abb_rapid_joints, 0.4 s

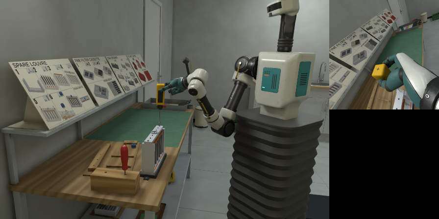R joints 18 2 124 -64 -100 114, 390 -409 375, 73 -54 -42, -61 -79 -5, 35, tips 13 23 123, 24 73 126, 6 74 126, -10 41 59, -19 35 60. Torso joints 446. Base. Camera 1118 667 580, -56 -80 -23, -82 57 2
MoveAbsJ [18.3,2.5,124.1,-64.3,-100.2,114.3], vmax, fine, tool0;
g_MoveTo 35.5;
Set_thumb [13.1,22.8,123.3];
Set_index [24.3,72.6,125.8];
Set_middle [5.9,74.1,126.1];
Set_ring [-9.9,40.7,58.6];
Set_little [-18.8,35.3,59.5];
Set_torso [445.8];
Set_base [0.0,0.0,0.0];

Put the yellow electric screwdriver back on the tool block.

MoveAbsJ [18.7,2.7,124.2,-64.1,-100.6,113.9], vmax, fine, tool0;
g_MoveTo 20.4;
Set_thumb [19.3,59.7,109.3];
Set_index [21.8,50.8,119.4];
Set_middle [5.3,52.3,117.7];
Set_ring [-10.1,40.8,57.9];
Set_little [-17.6,35.5,59.9];
